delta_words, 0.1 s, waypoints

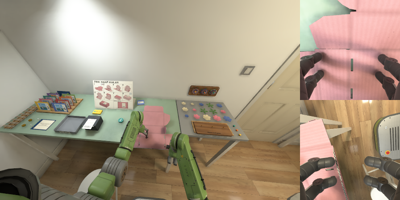R 150 723 277, 1 99 15, -25 15 -96, 46, tips 19 -31 131, 18 31 130, -18 31 130, -18 -31 130. L -85 771 448, 1 100 7, 100 0 -9, 100, tips 18 58 146, 18 -58 147, -18 -58 147, -18 58 147. Base. Camera 790, 0 65 76, 100 0 0

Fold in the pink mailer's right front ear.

R right 23 down 7 near 64 tipaway 3 ccw 10 tipright 2 open 1t500500500i500500500m500500500r500501501 L left 1 down 16 near 4 tipleft 2 open 1t500500500i500500500m500500500r500504501 B500500500
